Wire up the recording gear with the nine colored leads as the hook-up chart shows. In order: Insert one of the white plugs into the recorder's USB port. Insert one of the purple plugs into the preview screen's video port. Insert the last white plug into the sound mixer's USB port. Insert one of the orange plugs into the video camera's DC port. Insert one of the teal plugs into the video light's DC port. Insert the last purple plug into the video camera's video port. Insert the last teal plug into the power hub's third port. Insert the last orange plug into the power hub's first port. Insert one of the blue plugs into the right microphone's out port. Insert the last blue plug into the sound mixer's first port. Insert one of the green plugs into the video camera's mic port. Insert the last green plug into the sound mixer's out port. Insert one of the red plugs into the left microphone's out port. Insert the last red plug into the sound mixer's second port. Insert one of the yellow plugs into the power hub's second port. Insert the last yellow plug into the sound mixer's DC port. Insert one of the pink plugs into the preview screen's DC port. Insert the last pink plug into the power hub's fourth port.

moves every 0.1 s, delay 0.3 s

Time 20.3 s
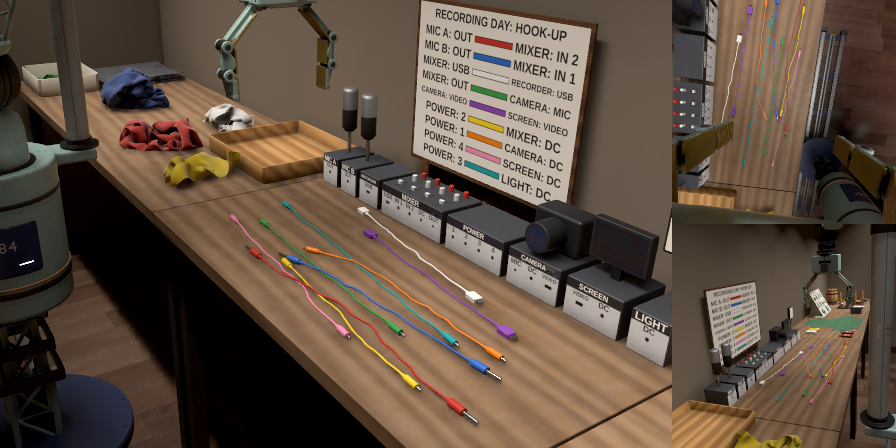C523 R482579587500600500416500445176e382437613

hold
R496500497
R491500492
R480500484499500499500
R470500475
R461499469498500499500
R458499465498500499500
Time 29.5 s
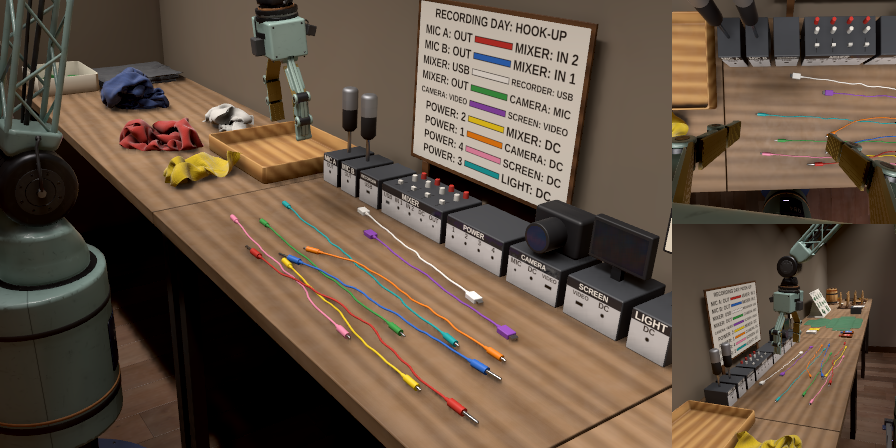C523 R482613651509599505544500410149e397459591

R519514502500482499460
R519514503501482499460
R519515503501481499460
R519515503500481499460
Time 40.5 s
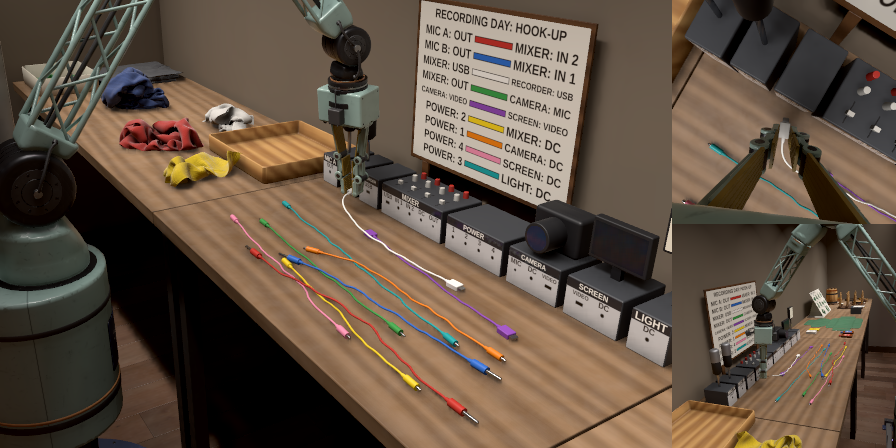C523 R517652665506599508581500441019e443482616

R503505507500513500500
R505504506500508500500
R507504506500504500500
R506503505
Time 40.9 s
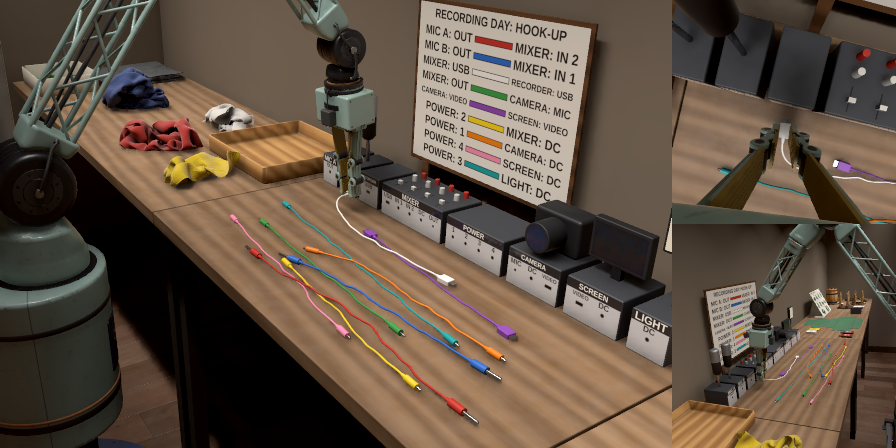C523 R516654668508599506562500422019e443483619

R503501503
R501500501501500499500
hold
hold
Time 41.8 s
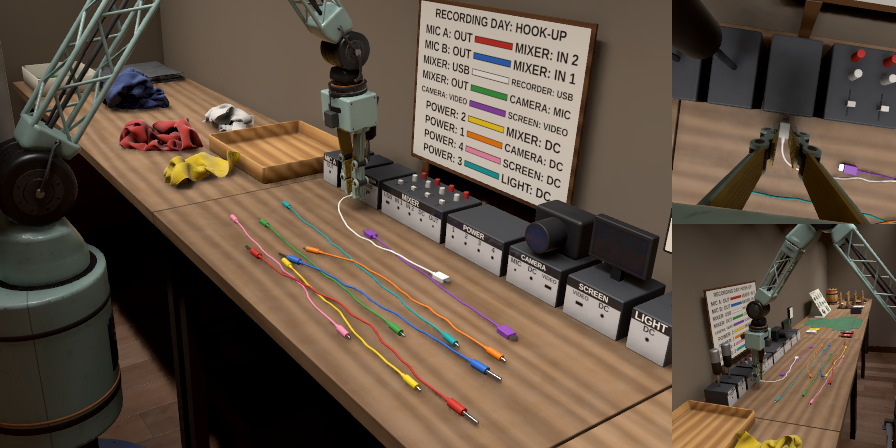C523 R519656671509599506556500417019e445485621

R505500504
R504499503
R504500504
R506500504
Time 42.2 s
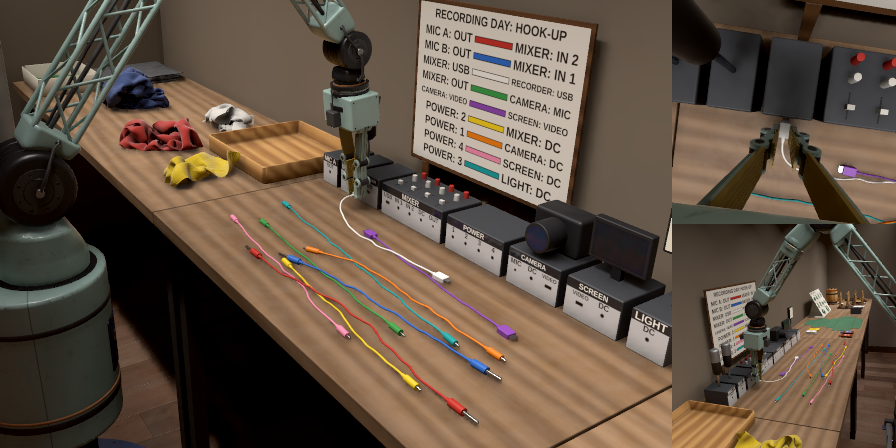C523 R520656671509599505556500417019e446486622

R507500505
R508500505501500499500
R509500506
hold
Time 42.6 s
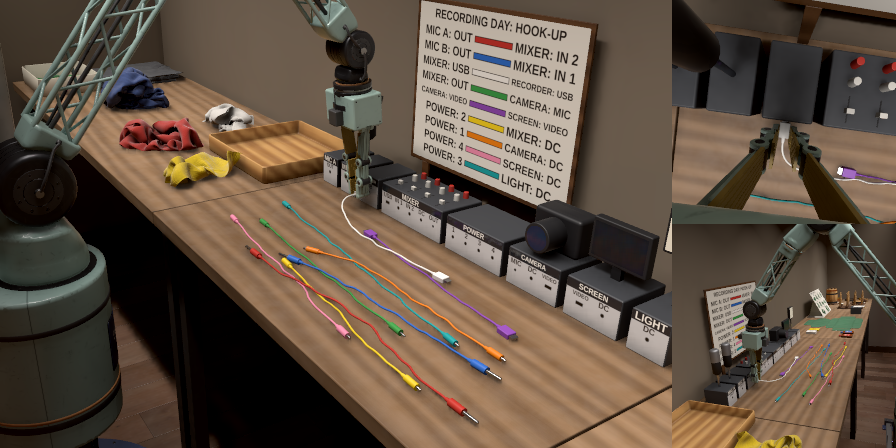C523 R521656672508600505556499417019e447487623

hold
hold
R502500501
R499500499
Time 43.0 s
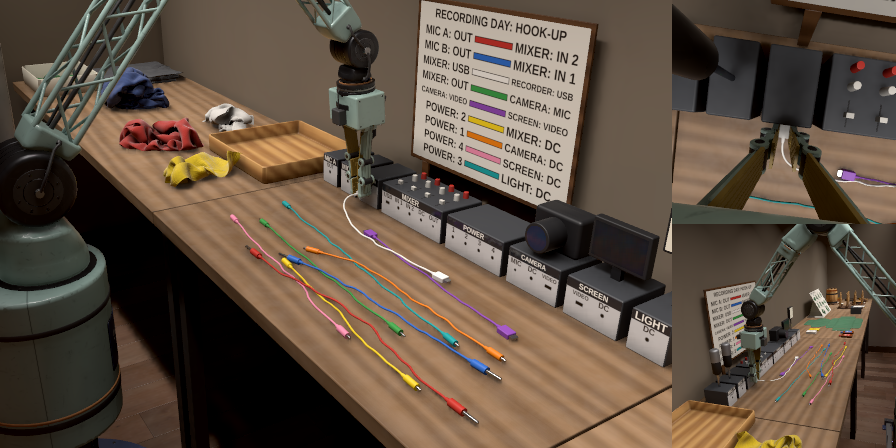C523 R522656673507600504556500417019e448487624

R498500498
hold
hold
R499500499499500501512
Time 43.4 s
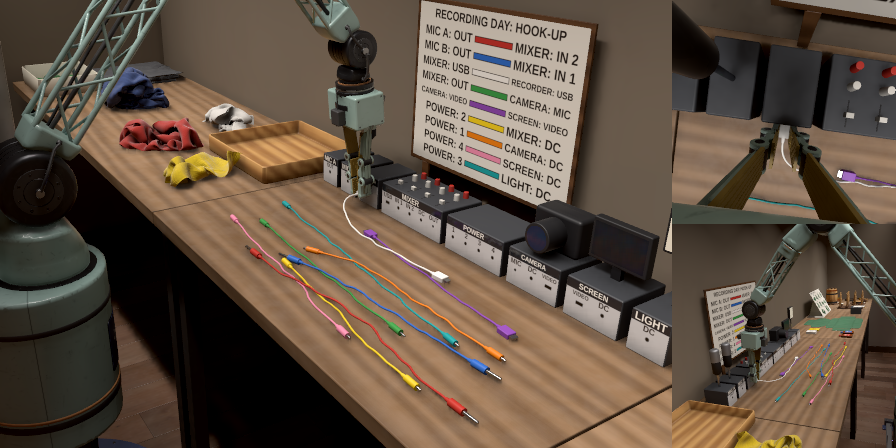C523 R522656673509599506556500417019e447487623

hold
R500500499
hold
hold
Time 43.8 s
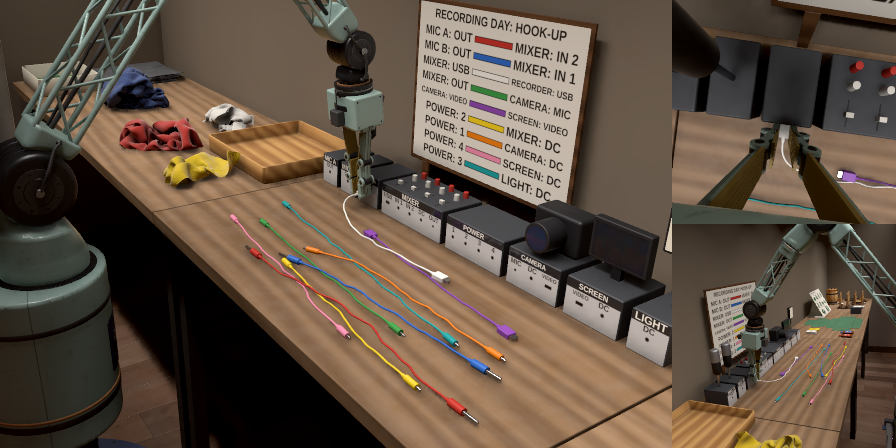C523 R522656673509599506556500417019e447487623

hold
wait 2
R498492499
R497484496500501500500
R498473486500504500500
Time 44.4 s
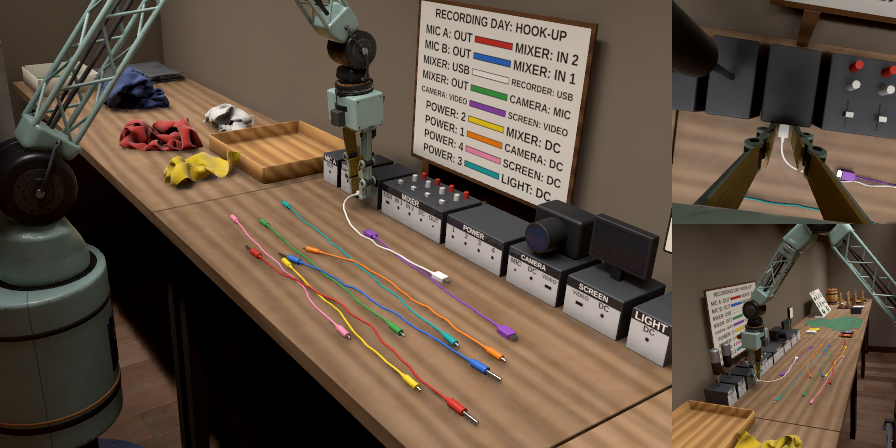C523 R522656673508600505556500417031e447487623

R502471474500508500500
R510478460500512500500
R519492452500515501500
R524502448500517501500
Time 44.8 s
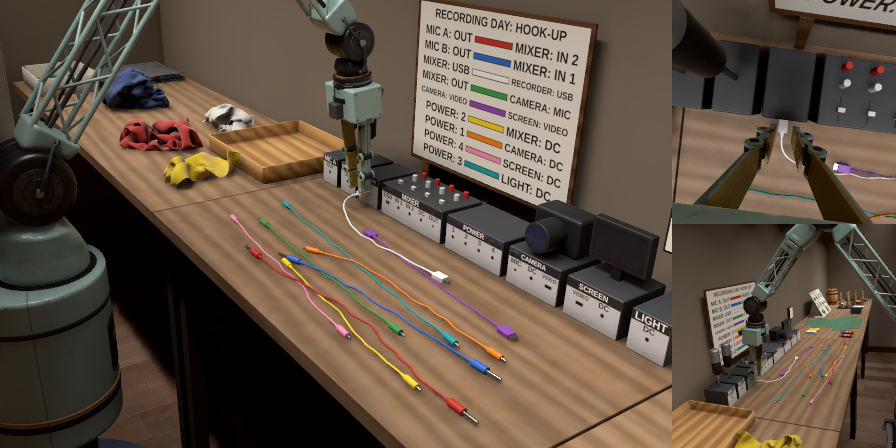C523 R521650670509599505554499416031e443483620

R524503447499517501500
R523501447499517500500
R525502448498518500500
R524502448498518499500
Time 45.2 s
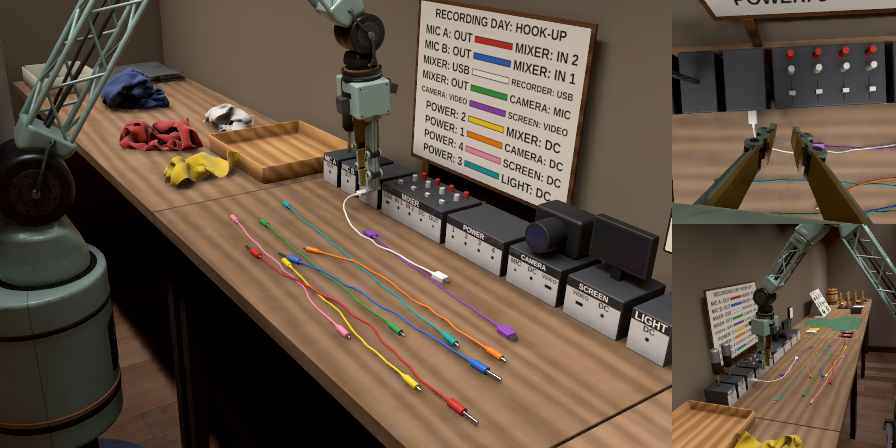C523 R528645652509599505536501407031e443480609

R524503448498517499500
R524502447498517499500
R524502447498518500500
R524502448498518500500
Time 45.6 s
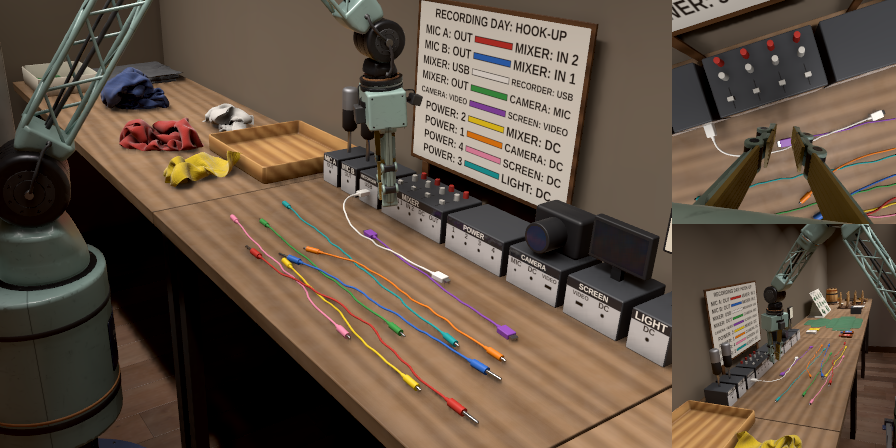C523 R538645631509600503512501401031e448480599

R525502448498518499500
R524502448498517499500
R524502448498517499500
R524502448498517499500
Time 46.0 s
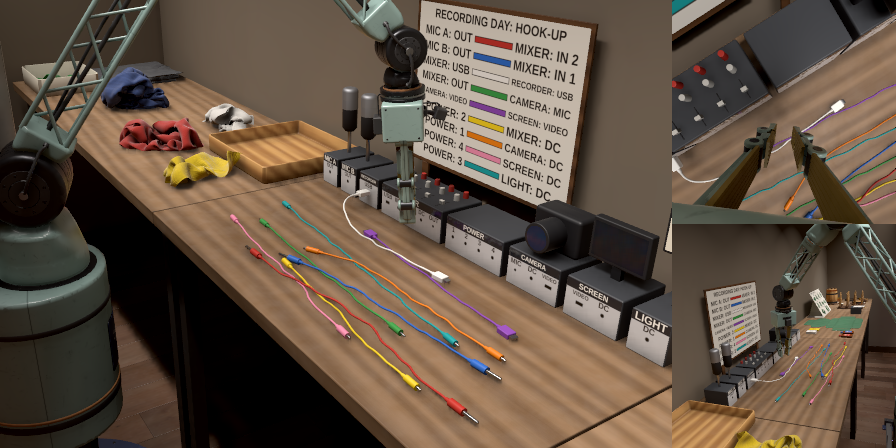C523 R547646609509600500487501401031e454482590

R525502448498517499500
R524502447498518499500
R525502448498518499500
R524502448498517499500
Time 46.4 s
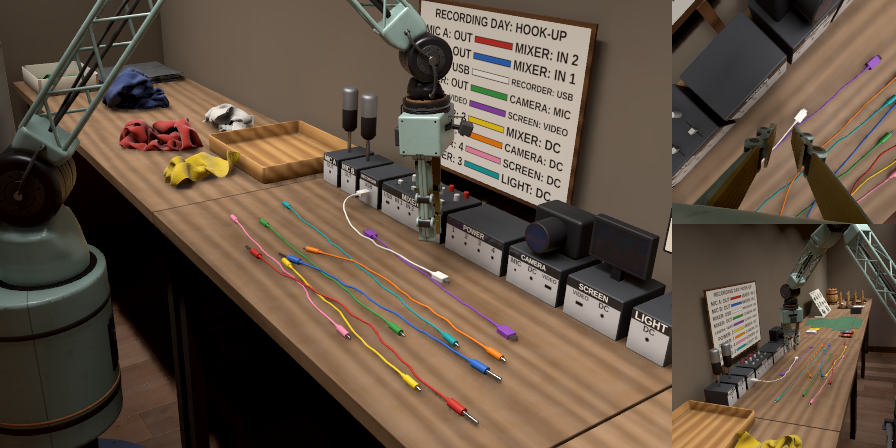C523 R557646588509600498463501407031e460485580

R524503448498517499500
R524502448498517499500
R524502448499517499500
R525503449499517499500
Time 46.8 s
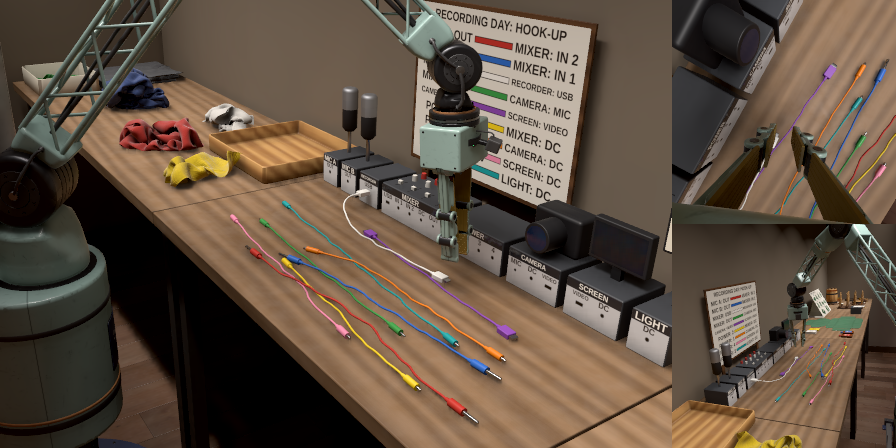C523 R567647566507600495441500419031e467490570

R523502450498516499500
R520502458498514499500
R516502466498511499500
R511501477498507499500
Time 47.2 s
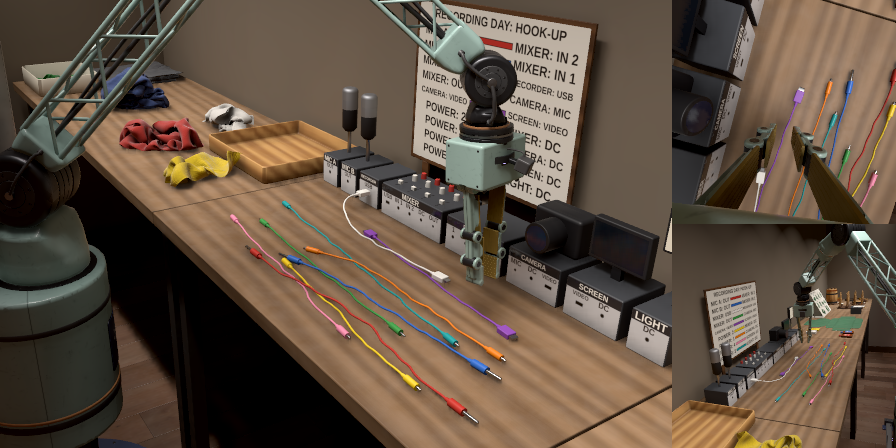C523 R576647544506600494423500436031e475497559

R507500486
R503500494499501499500
hold
hold
